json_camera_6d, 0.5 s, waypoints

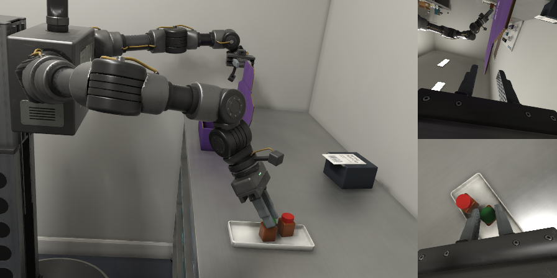R 141 181 953, 45 89 12, -34 29 -89, 28. L 132 -281 1597, 6 36 -93, 99 10 10, 36. Base. Camera 543, 11 -93 -35
{"right": {"position": [0.141, 0.181, 0.953], "rotation": [0.828, -0.359, -0.431, -0.339, 0.292, -0.894], "gripper": 0.028}, "left": {"position": [0.132, -0.281, 1.597], "rotation": [-0.128, 0.928, 0.349, 0.990, 0.097, 0.104], "gripper": 0.036}, "base": [0.000, 0.000, 0.000]}

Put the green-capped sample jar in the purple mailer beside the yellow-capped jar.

{"right": {"position": [0.138, 0.137, 0.939], "rotation": [0.827, -0.361, -0.432, -0.339, 0.294, -0.894], "gripper": 0.023}, "left": {"position": [0.132, -0.281, 1.597], "rotation": [-0.127, 0.928, 0.349, 0.990, 0.097, 0.103], "gripper": 0.036}, "base": [0.000, 0.000, 0.000]}
